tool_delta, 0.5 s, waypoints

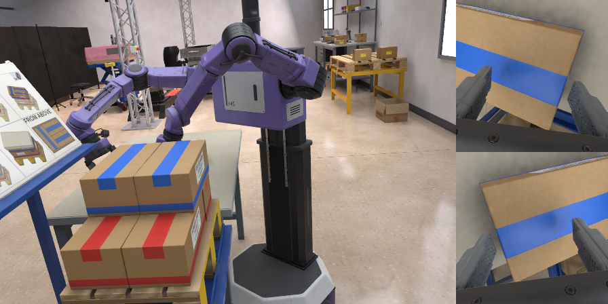R -471 448 1211, 39 92 -3, 92 -39 -9, 94. L -276 449 1192, -38 92 4, 92 39 -10, 94. Base. Camera 565, -3 32 95, 100 9 0

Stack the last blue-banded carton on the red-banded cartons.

R500510518500500500500 L500491517500500500500 B500500500
